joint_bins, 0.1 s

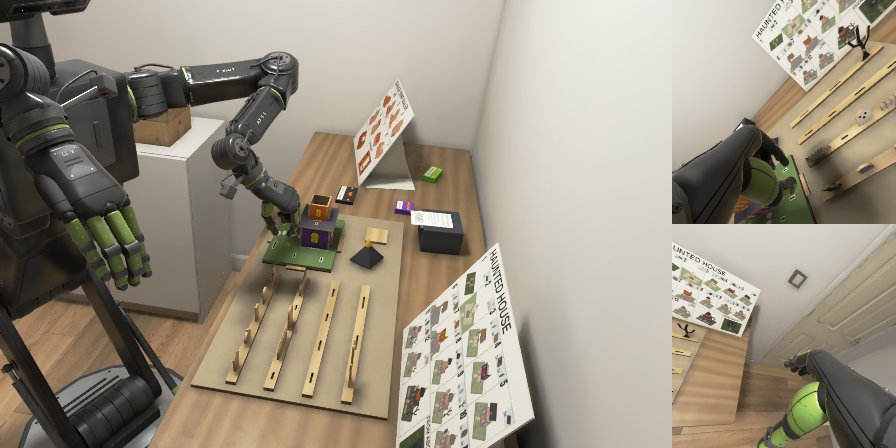R joints 101 46 -65 95 -107 97 -136, 535 -227 428, 0 0 -100, 100 0 0, 96, tips 15 -12 123, 21 106 124, 4 106 125, -13 107 122, -28 104 102. L joints 104 57 -119 133 48 -91 105, 403 277 162, -6 16 -99, -89 -46 -2, 7, tips 15 -31 124, 15 -63 125, 6 -44 74, -9 -40 66, -21 -39 60. Torso joints 455. Base. Camera 1039 -524 806, -45 73 -52, 83 56 7

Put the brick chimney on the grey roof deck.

129 128 128 127 128 129 128 255 128 128 128 128 128 128 128 128 128 128 128 128 128 128 128 127 107 129 118 137 125 136 20 128 128 128 128 128 128 128 128 128 128 128 128 128 128 128 126 128 128 128
